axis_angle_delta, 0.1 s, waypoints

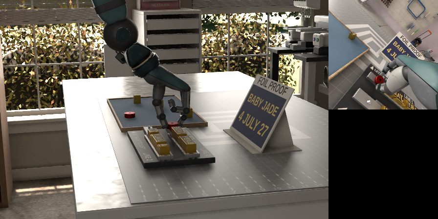R 78 -604 47, 0 0 -100, 0 -100 0, 10, tips 11 29 125, 19 64 125, 7 44 70. Base. Camera -1124 -363 348, 96 -18 -22, -19 -98 -2

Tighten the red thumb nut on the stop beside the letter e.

position: 0.0 0.0 0.1; rotation: 0.06 0.96 -0.27 0.4; gripper: 0.0; thumb: 0.5 -0.2 -0.1; index: -0.4 0.3 0.0; middle: 0.0 0.0 0.0
base: 0.0 0.0 0.0
